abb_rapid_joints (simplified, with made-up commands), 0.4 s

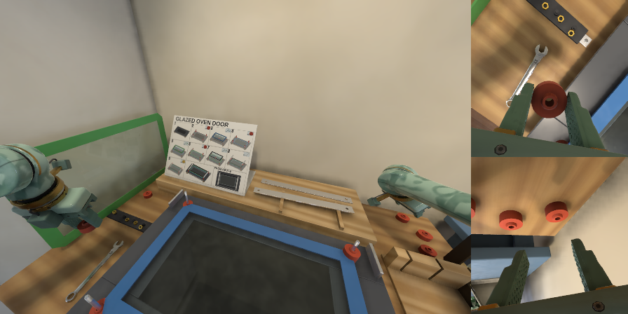R joints 87 55 -88 59 70 -91 -59, 601 -629 88, 13 -68 -72, 98 19 0, 50. L joints 74 78 -52 122 117 -112 83, 461 383 186, 25 3 -97, 10 -99 0, 37. Torso joints 245. Base. Head 0 30. Camera 197 0 534, 87 0 -50, 0 -100 0
T_ROB_R: MoveAbsJ [87.3,54.8,-87.9,59.2,69.7,-90.9,-58.8], v10, fine, tool0;
T_ROB_R: g_MoveTo 50.2;
T_ROB_L: MoveAbsJ [73.7,78.2,-51.7,121.5,116.8,-112.2,82.7], v10, fine, tool0;
T_ROB_L: g_MoveTo 36.9;
Set_torso [245.1];
Set_base [0.0,0.0,0.0];
Set_head [0.1,30.0];

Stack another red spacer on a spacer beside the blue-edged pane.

T_ROB_R: MoveAbsJ [83.4,49.4,-88.1,41.1,62.2,-68.8,-77.7], v200, fine, tool0;
T_ROB_L: g_MoveTo 32.4;
Set_base [-0.1,0.2,0.0];
